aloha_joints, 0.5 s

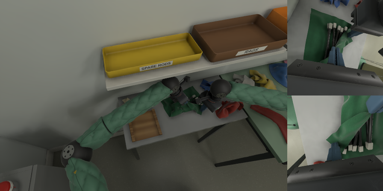R joints 82 50 -82 116 89 -91 -43, 689 -186 14, -2 7 -100, 95 30 0, 0. L joints 79 29 -76 102 97 -71 -7, 743 -88 58, -8 -53 -84, -96 -18 21, 2. Torso joints 452. Base. Camera 417 211 748, 52 -9 -85, -21 -98 -3
[1.382, 0.514, -1.330, 1.777, 1.701, -1.239, -0.119, 0.02, 1.432, 0.880, -1.427, 2.024, 1.547, -1.584, -0.743, 0.00, 0.452, 0.000, 0.000, 0.000]

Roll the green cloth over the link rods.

[1.382, 0.514, -1.329, 1.777, 1.702, -1.240, -0.120, 0.00, 1.430, 0.878, -1.428, 2.024, 1.546, -1.582, -0.742, 0.06, 0.452, 0.000, 0.000, 0.000]
